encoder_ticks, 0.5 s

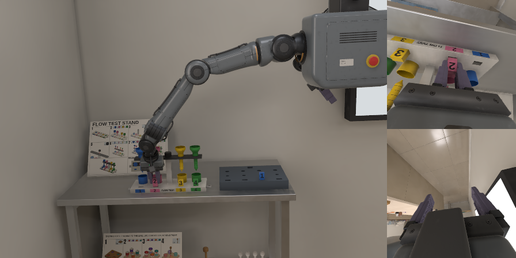R joints 127 -20 -108 117 -72 47 134, 214 -22 367, -11 -57 -81, 98 -18 0, 94. L joints -3 83 -88 50 27 32 99, 145 789 54, 37 -3 -93, 9 100 0, 21. Torso joints 618. Camera -1440 618 606, 98 -1 -20, -2 -100 -5
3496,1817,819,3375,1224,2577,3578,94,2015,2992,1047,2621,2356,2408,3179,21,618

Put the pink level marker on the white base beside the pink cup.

3496,1818,819,3375,1225,2577,3578,94,2014,2965,1052,2587,2353,2415,3178,15,618
